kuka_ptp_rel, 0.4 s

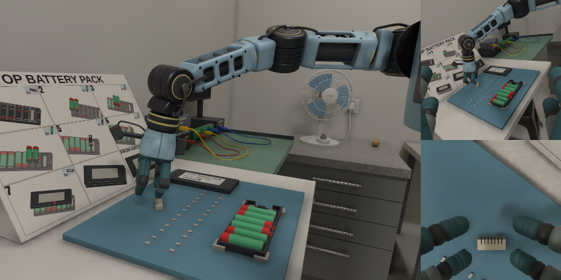R joints 93 5 -116 52 -78 62 -61, 620 -39 40, 20 5 -98, 28 -96 0, 35, tips 19 -25 110, 19 26 110, -19 26 110, -19 -26 110. L joints 46 128 -73 119 17 77 135, 312 329 289, 35 -94 -7, -91 -32 -26, 112, tips 19 66 131, 19 -66 131, -19 -66 131, -19 66 131. Torso joints 704. Base. Camera 474 488 276, 5 -97 -22, -100 -6 4

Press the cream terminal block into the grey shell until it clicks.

R: PTP_REL {A1 -1.90, A2 -0.36, A3 -0.30, A4 -1.06, A5 -0.67, A6 -1.89, A7 -0.19}
R: GRIP(35.6)
R: SET_thumb({thumb_x 0.0, thumb_y -1.2, thumb_z 0.0})
